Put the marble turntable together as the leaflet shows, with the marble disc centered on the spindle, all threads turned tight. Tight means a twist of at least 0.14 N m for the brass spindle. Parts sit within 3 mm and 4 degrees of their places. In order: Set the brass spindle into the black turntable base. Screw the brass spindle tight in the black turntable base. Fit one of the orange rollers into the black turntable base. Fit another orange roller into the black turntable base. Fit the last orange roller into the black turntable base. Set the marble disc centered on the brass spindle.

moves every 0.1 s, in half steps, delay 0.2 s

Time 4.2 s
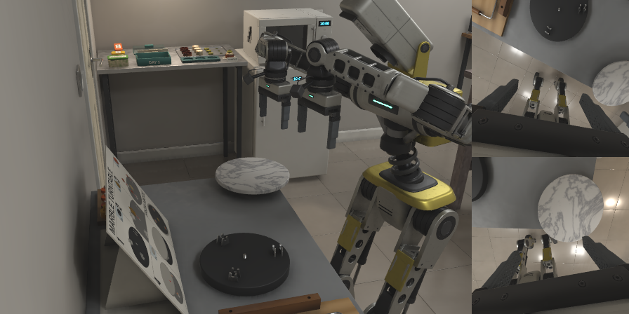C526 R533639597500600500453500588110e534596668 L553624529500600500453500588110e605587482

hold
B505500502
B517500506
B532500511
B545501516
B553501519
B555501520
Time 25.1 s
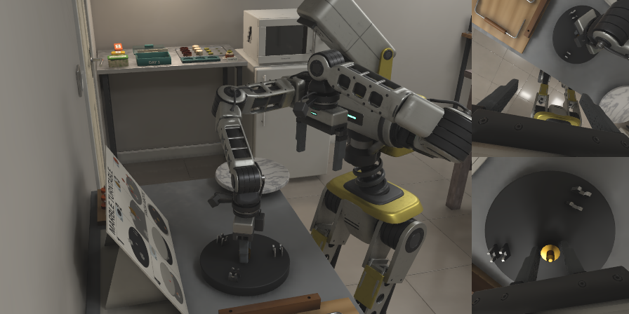C526 R509693501500600501497499600038e498615568 L550624499500600500445500584110e600589451

R500500500500394500500
R500500500500394500500
R498500499500392500500
R500500500500400500500
R500500500500438500500
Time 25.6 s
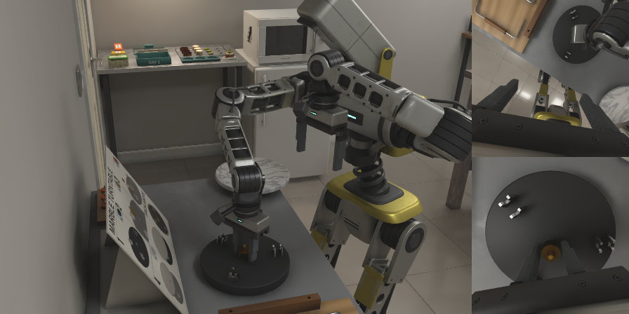C526 R509693501499600500415499552038e498616569 L550624499500600500445500584110e600589451

R500500500500478500500
hold
hold
R500500500500500500462
hold
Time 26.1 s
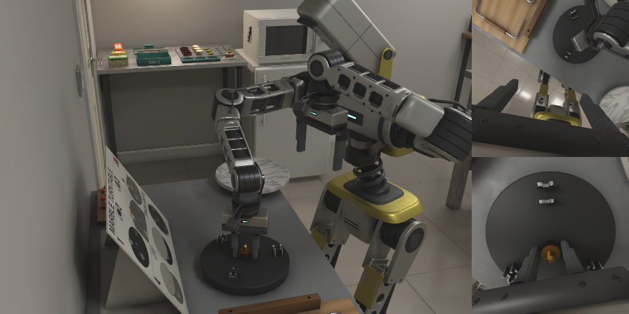C526 R509693501500600500401500517038e498617569 L550624499500600500445500584110e600589451

hold
hold
R500500500500508500500
R500500500500546500500
R500500500500584500500
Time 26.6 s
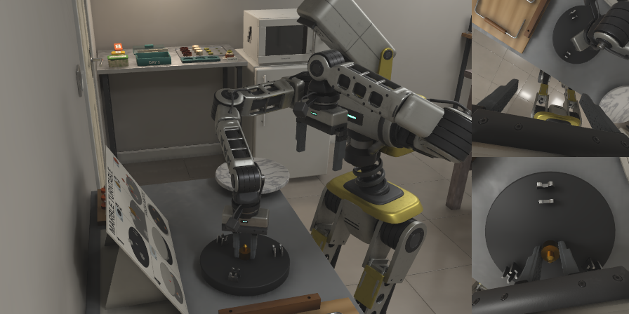C526 R509693501499600500401499517029e498617569 L550624499500600500445500584110e600589451

R500500500500602500500e503488497
R500500500500602500500 Le504494501
R500500500500578500500
R500500500500550500500
R500500500500492500500 L500500500
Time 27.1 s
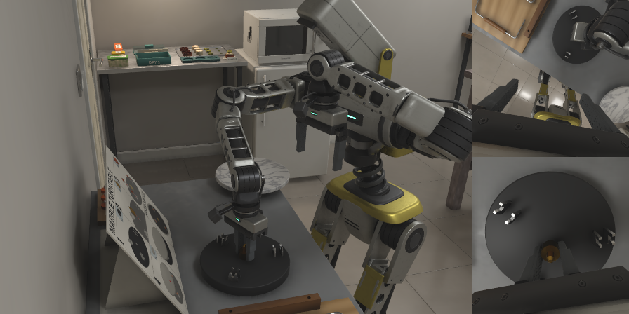C526 R509693501499600500446500584029e498615568 L550624499500600500445500584110e601588452

R500500500500474500500
hold
hold
hold
R500500500500544500500
R500500500500588500500
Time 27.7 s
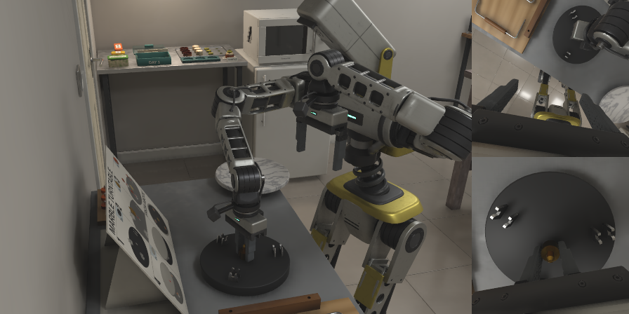C526 R509693501499600500443500582029e498615568 L550624499500600500445500584110e601588452

R500500500500604500500
R500500500500606500500
R500500500500608500500e504488495
R500500500500608500500
R501500498500606500500
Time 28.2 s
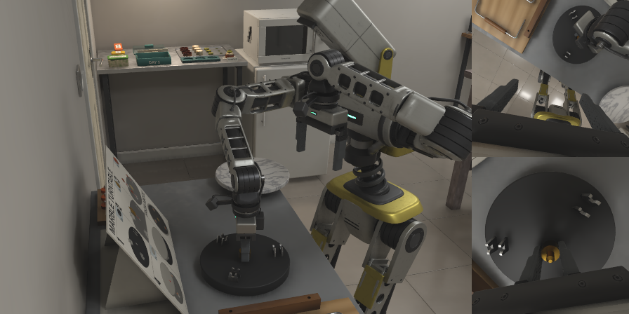C526 R509693501500600500511500599029e498614568 L550624499500600500445500584110e601588452

R501500498500606500500
R501500498500608500500
R501500498500608500500
R501500498500606500500e506484494
R501500498500606500500
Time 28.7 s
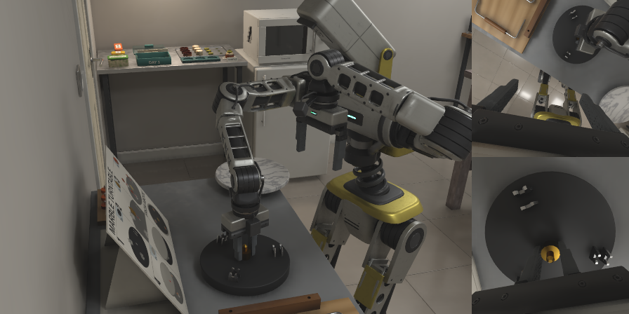C526 R509693501500600501594500535029e499611567 L550624499500600500445500584110e601589452

R501500498500606500500
R501500498500606500500
R501500498500608500500
R501500498500608500500
R501500498500606500500
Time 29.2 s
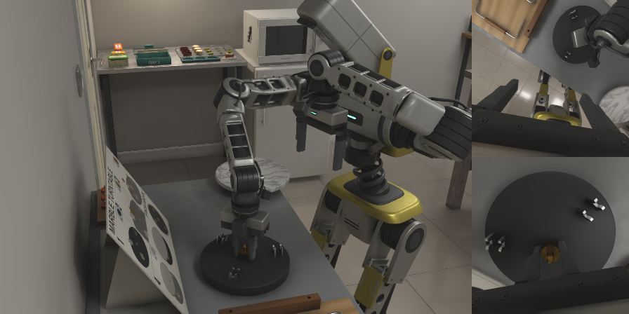C526 R509693501500600500586500449029e501608566 L550624499500600500445500584110e601589452

R499500497500606500500
R499500497500606500500
R499500497500606500500e512480491
R499500497500608500500
R499500497500608500500
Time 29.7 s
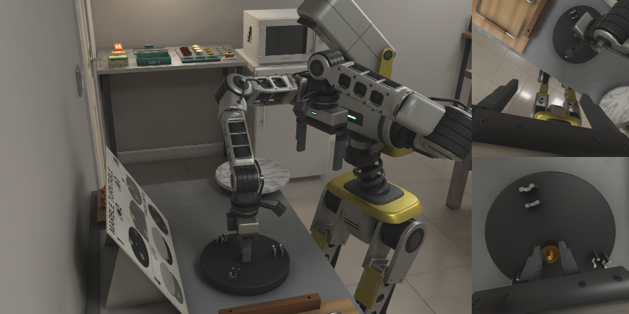C526 R509693501500600500493500400029e503604564 L550624499500600500445500584110e601589452

R498500499500606500500
R498500499500600500500
R498500499500564500500
hold
hold
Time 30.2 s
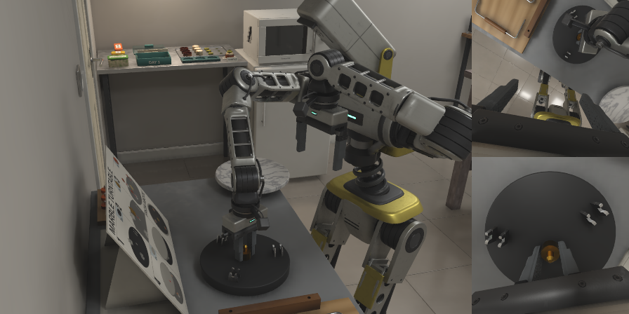C526 R509693501500600499415500447029e506599562 L550624499500600500445500584110e601589452

hold
R500500500500500500510
R498500499500500500509
hold
hold
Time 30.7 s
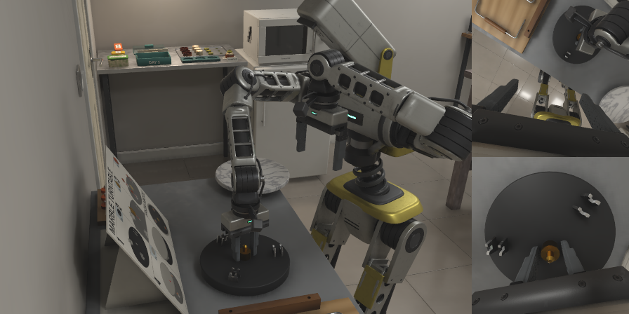C526 R508693501500600499413499451038e506599562 L550624499500600500445500584110e601588452

R502500501500476500500
R502500501502432501500
R502500501502404501500
R500500500500396500500
R500500500500394500500
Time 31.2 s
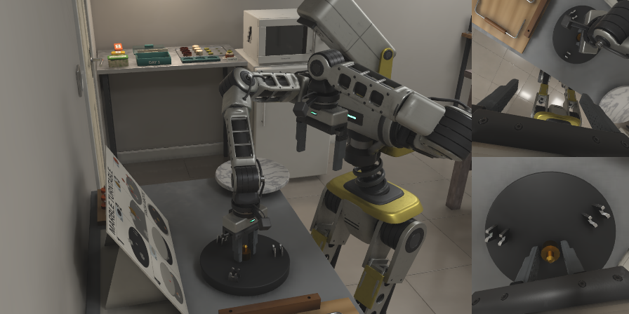C526 R509693501500600500434500425038e505600562 L550624499500600500445500584110e601588452

R500500500500392500500
R500500500500392500500
R500500500500394500500
R500500500500394500500
R500500500500394500500
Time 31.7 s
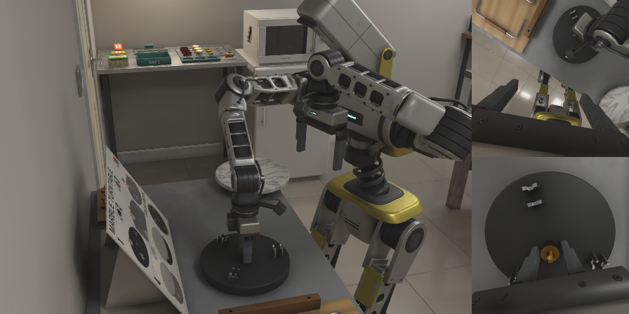C526 R509693501500600500536500407038e502606565 L550624499500600500445500584110e601588452

R500500500498394499500e494510504
R500502500498394499500
R500500500500392500500
R500500500500392500500
R500500500500394500500
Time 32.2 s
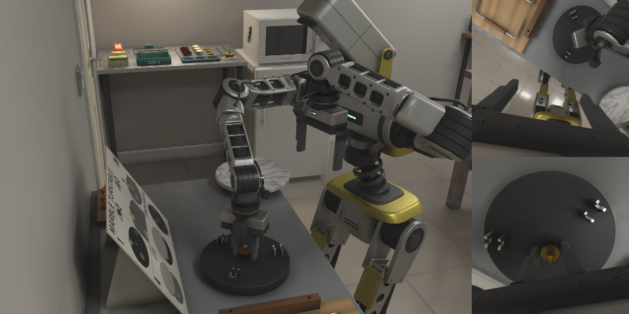C526 R509693501500600500598500480038e500610567 L550624499500600500445500584110e601589452

R500500500500394500500
R500500500500394500500e499502502
R500500500500394500500
R500500500500392500500
R500500500500394500500
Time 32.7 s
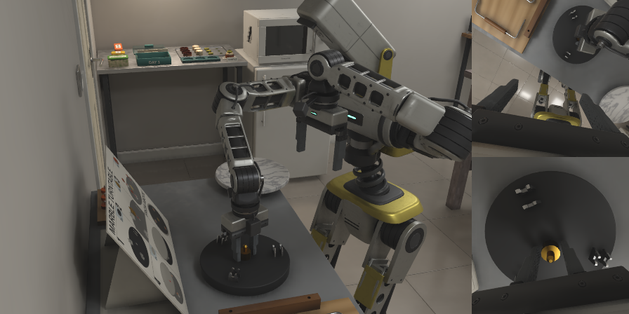C526 R509693501500600500570500572038e499612567 L550624499500600500445500584110e601589452

R500500500500394500500
R500500500498392499500
R500500500500394500500
R500500500500394500500
R500500500500394500500
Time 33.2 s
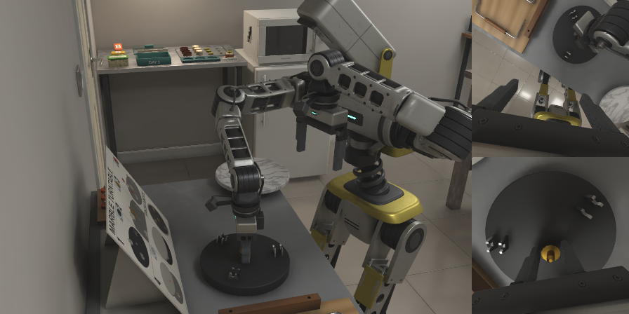C526 R509693501500600500477500597038e498615568 L550624499500600500445500584110e601589452

R500500500500394500500e501500498
R500500500500392500500
R500500500500392500500
R500502500500418500500
R500500500500460500500
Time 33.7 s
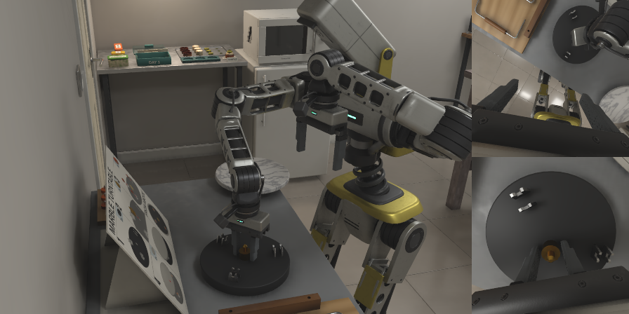C526 R509693501500600500406500533038e498616569 L550624499500600500445500584110e601588452

hold
hold
R500500500
R500500500500500500462
hold
hold
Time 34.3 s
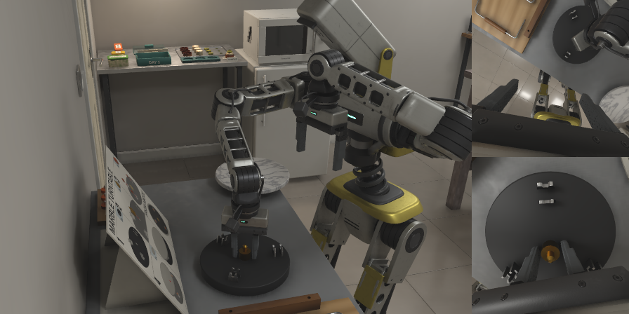C526 R509693501500600500401500516038e498616569 L550624499500600500445500584110e601589452

hold
R500500500500524500500
R500500500500568500500
R500500500500596500500
R500500500500604500500
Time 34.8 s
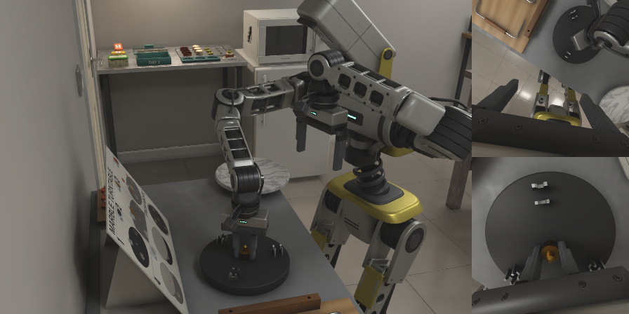C526 R509693501500600500404500530029e498616569 L550624499500600500445500584110e601588452

R500500500500606500500
R500500500500608500500e503486497
R500500500500608500500
R500500500500608500500
R500500500500606500500
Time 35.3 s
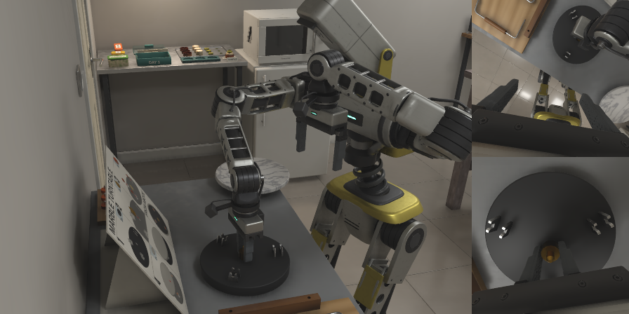C526 R509693501500600500482500598029e498614568 L550624499500600500445500584110e601589452

R501500498500606500500
R501500498500608500500
R501502498500608500500
R501502498500606500500
R501502498500606500500
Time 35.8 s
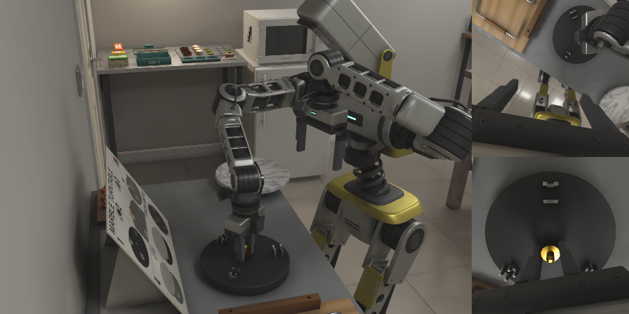C526 R509693501500600500566500575029e499613568 L550624499500600500445500584110e601589452

R501502498500608500500e506484494
R501502498500608500500
R501502498500606500500
R501502498500606500500
R501502498500608500500
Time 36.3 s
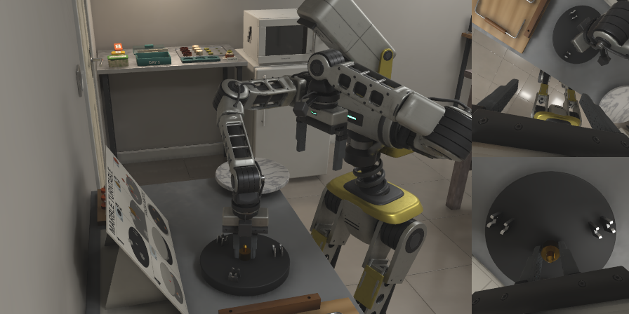C526 R509693501500600500597500475029e500609566 L550624499500600500445500584110e601589452

R501502498500608500500
R501502498500606500500
R501502498498606499500
R501502498500608500500
R500502500500608500500e510482491
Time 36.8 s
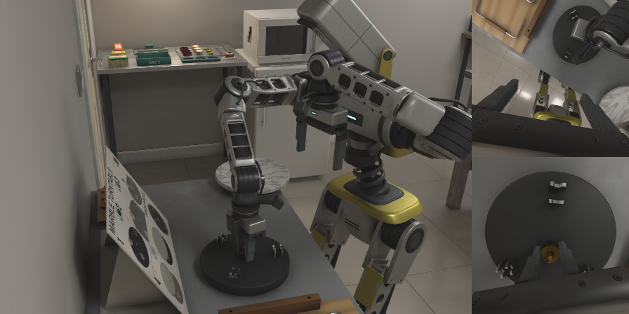C526 R509693501500600500532500405029e502606565 L550624499500600500445500584110e601589452

R500502500500606500500
R500502500500606500500
R500502500500592500500
R500502500500562500500
R500502500500542500500
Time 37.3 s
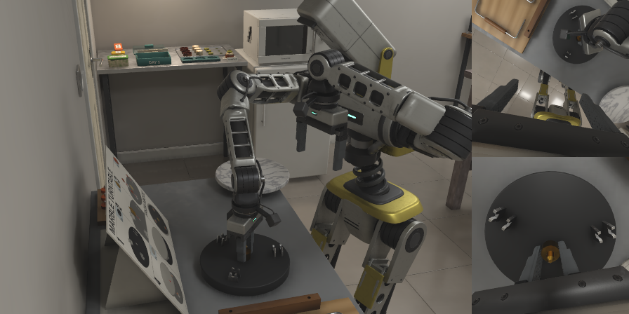C526 R509693501500600500440500420029e504602563 L550624499500600500445500584110e601588452

R500502500500536500500
R500502500500536500500
R500502500500536500500
R500502500500526500500
R500502500500512500500
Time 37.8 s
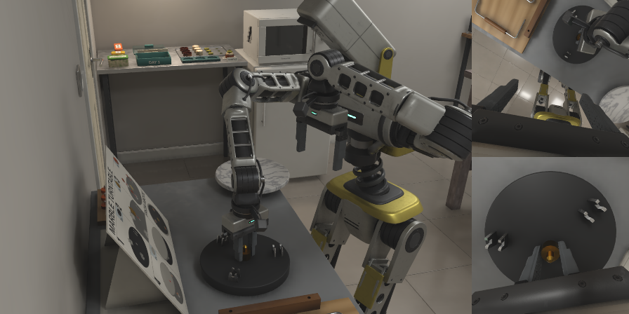C526 R509694501500600500415500447029e505600562 L550624499500600500445500584110e601588452

hold
hold
R500502500500498500510
R500502500500498500509
hold
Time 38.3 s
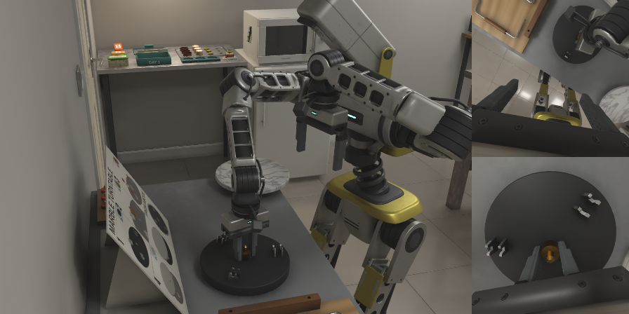C526 R509694501500600500412500452036e506600562 L550624499500600500445500584110e601588452

hold
R500498500500494500500
R500498500500458500500
R500500500500420500500
R500500500500404500500
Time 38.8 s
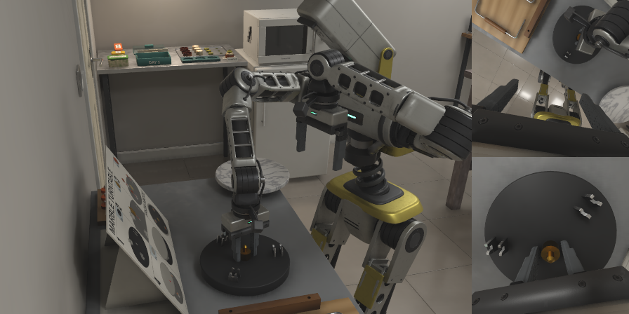C526 R509694501500600500415500447038e505600562 L550624499500600500445500584110e601588452

R500500500500402500500
R500500500500400500500
R500502500500400500500
R498500499498400499500
R500500500500400500500
